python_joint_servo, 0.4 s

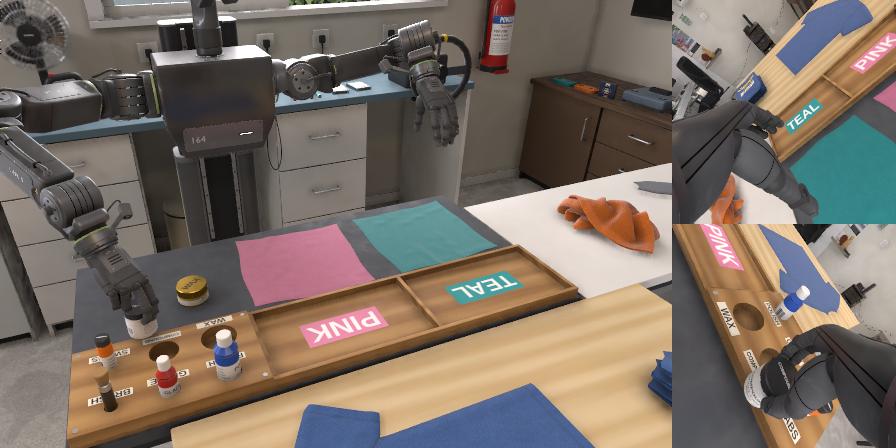R joints 105 52 -119 88 99 -37 3, 608 -248 85, -1 0 -100, 86 51 0, 40, tips 13 12 105, 20 64 105, 5 64 105, -8 33 49, -18 33 44. L joints 7 96 14 119 87 -73 32, 446 381 246, 0 0 -100, -100 0 0, 81, tips 13 10 103, 18 -89 104, 3 -90 105, -11 -90 102, -24 -88 86. Torso joints 639. Base. Camera 1345 -188 618, -81 32 -49, 37 93 -1
right.servo_j([1.832, 0.903, -2.070, 1.534, 1.720, -0.645, 0.053])
right.gripper.move(0.040)
right.move_thumb(0.013, 0.012, 0.105)
right.move_index(0.020, 0.064, 0.105)
right.move_middle(0.005, 0.064, 0.105)
right.move_ring(-0.008, 0.033, 0.049)
right.move_little(-0.018, 0.033, 0.044)
left.servo_j([0.122, 1.683, 0.237, 2.073, 1.516, -1.270, 0.553])
left.gripper.move(0.081)
left.move_thumb(0.013, 0.010, 0.103)
left.move_index(0.018, -0.089, 0.104)
left.move_middle(0.003, -0.090, 0.105)
left.move_ring(-0.011, -0.090, 0.102)
left.move_little(-0.024, -0.088, 0.086)
torso.move(0.639)
base.move(0.000, 0.000, 0.000)

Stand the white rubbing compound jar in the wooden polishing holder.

right.servo_j([1.746, 0.729, -1.997, 1.294, 1.801, -0.666, -0.032])
right.gripper.move(0.025)
right.move_thumb(0.014, 0.031, 0.101)
right.move_index(0.019, 0.055, 0.104)
right.move_middle(0.005, 0.055, 0.103)
right.move_ring(-0.008, 0.034, 0.048)
right.move_little(-0.017, 0.034, 0.043)
left.servo_j([0.129, 1.677, 0.236, 2.076, 1.515, -1.277, 0.552])
